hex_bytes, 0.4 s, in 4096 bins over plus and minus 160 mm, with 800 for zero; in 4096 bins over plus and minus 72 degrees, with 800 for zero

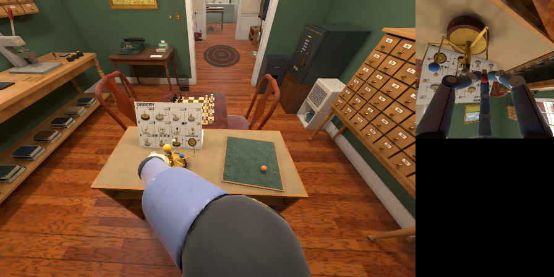R -226 535 342, -29 76 58, -95 -32 -4, 11, tips 0 -14 146, 12 7 146, -10 6 145. Base. Camera 740, 0 74 68, 100 0 0

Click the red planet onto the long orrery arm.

8107FD814800800800FFF800800800800800800800800800800800800
